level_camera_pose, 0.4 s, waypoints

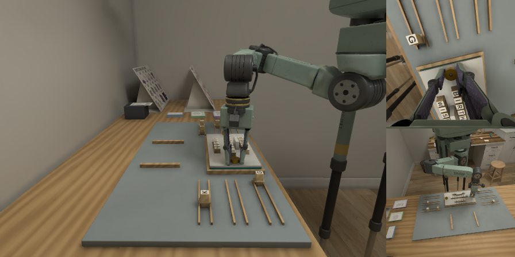R 116 283 632, 0 100 0, -96 0 27, 25. Base. Camera 340, 0 30 95, 100 2 0
R529571408500600500404500527025 B500500500

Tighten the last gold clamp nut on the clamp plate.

R529571408500600500463500593015 B499500500
